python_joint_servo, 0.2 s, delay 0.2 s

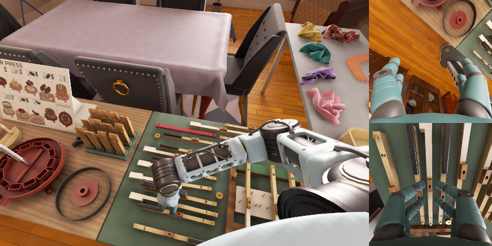R joints 43 31 -90 111 44 -83 121, 298 -61 65, -1 -1 -100, 79 -61 0, 17, tips 19 -16 131, 19 17 131, -19 16 131, -19 -16 131. L joints 114 98 -99 124 -85 104 -64, 339 409 371, 0 0 -100, 0 -100 0, 112, tips 19 66 131, 19 -66 131, -19 -66 131, -19 66 131. Torso joints 836. Base. Camera 121 -28 729, 56 -25 -79, -41 -91 0
right.servo_j([0.753, 0.548, -1.562, 1.943, 0.767, -1.457, 2.105])
right.gripper.move(0.017)
right.move_thumb(0.019, -0.016, 0.131)
right.move_index(0.019, 0.017, 0.131)
right.move_middle(-0.019, 0.016, 0.131)
right.move_ring(-0.019, -0.016, 0.131)
left.servo_j([1.996, 1.719, -1.734, 2.160, -1.479, 1.820, -1.113])
left.gripper.move(0.112)
left.move_thumb(0.019, 0.066, 0.131)
left.move_index(0.019, -0.066, 0.131)
left.move_middle(-0.019, -0.066, 0.131)
left.move_ring(-0.019, 0.066, 0.131)
torso.move(0.836)
base.move(0.000, 0.000, 0.000)

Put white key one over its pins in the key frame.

right.servo_j([0.743, 0.543, -1.568, 1.922, 0.751, -1.435, 2.097])
right.move_ring(-0.019, -0.017, 0.131)
left.servo_j([1.996, 1.719, -1.735, 2.159, -1.478, 1.819, -1.114])
